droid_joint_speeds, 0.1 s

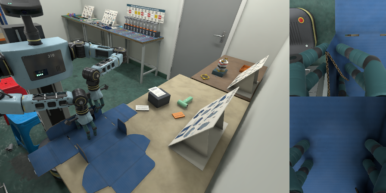R joints 84 15 -95 84 85 -83 -110, 475 -8 816, 0 -1 -100, -100 1 0, 85, tips 19 -51 131, 19 50 131, -19 52 131, -19 -51 131. L joints 87 42 -90 118 83 -88 -106, 411 113 865, 7 0 -100, 100 -3 7, 8, tips 18 5 130, 19 -19 131, -19 -22 130, -19 20 131. Torso joints 618. Base. Camera 1045 -247 1460, -50 64 -58, 75 65 7

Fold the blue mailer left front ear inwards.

[0.00, 0.00, 0.00, 0.00, 0.00, 0.00, 0.00, 0.21, 0.000, 0.000, 0.000, 0.000, 0.000, 0.000, 0.000, 0.000, 0.000, 0.000, 0.000, 0.000, 0.00, 0.00, 0.00, 0.00, 0.00, 0.00, 0.00, 1.00, 0.000, -0.023, -0.019, 0.000, 0.041, -0.025, 0.000, 0.042, -0.023, 0.000, -0.039, -0.026, 0.000, 0.000, 0.000, 0.00]
